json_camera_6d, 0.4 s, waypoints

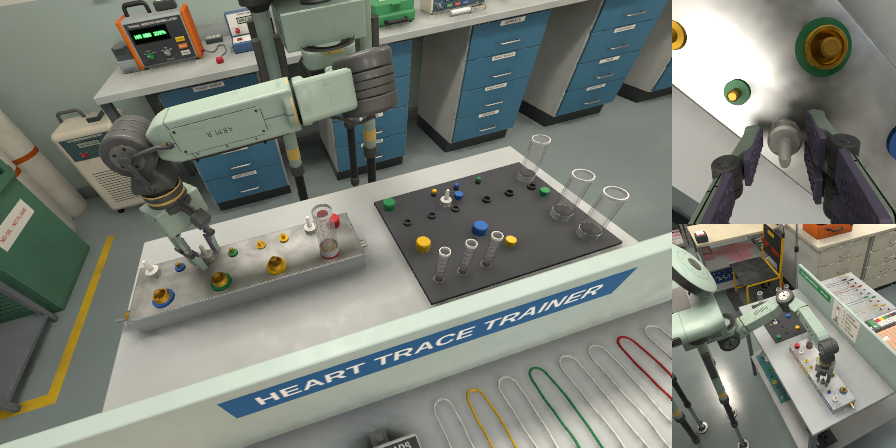R -267 57 616, 11 69 71, -53 65 -55, 33. Base. Camera 521, -11 -69 -71
{"arm": {"position": [-0.267, 0.057, 0.616], "rotation": [0.843, 0.315, -0.437, -0.527, 0.649, -0.548], "gripper": 0.033}, "base": [0.000, 0.000, 0.000]}

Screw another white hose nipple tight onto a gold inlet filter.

{"arm": {"position": [-0.267, 0.057, 0.616], "rotation": [0.843, 0.315, -0.436, -0.527, 0.649, -0.549], "gripper": 0.017}, "base": [0.000, 0.000, 0.000]}
